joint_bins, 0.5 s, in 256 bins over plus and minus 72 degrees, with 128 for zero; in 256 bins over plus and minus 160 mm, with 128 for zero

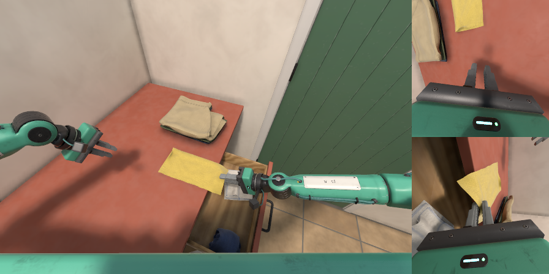R joints 59 55 -105 119 -42 -7 6, 452 -72 838, 35 85 -40, 15 37 92, 9. L joints 88 84 -98 125 90 -52 -92, 485 339 973, 31 -39 -87, -68 55 -49, 17. Torso joints 654. Base. Head 0 48. Camera 133 1 1444, 67 0 -75, 0 -100 0

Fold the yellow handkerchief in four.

143 127 113 131 137 123 126 1 128 128 128 128 128 128 128 39 128 128 128 128 128 128
